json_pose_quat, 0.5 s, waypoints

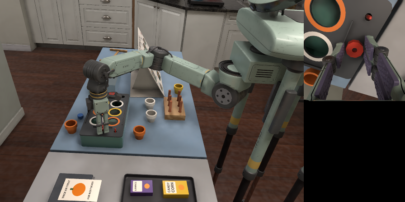R 731 77 91, 0 0 -100, -41 91 0, 35. Base. Camera 547 804 710, -1 -83 -55, -100 -2 5
{"arm": {"position": [0.731, 0.077, 0.091], "rotation": [0.002, 0.210, -0.978, -0.001], "gripper": 0.035}, "base": [0.000, 0.000, 0.000]}

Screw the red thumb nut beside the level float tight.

{"arm": {"rotation": [0.000, 0.050, -0.999, 0.000], "gripper": 0.020}}
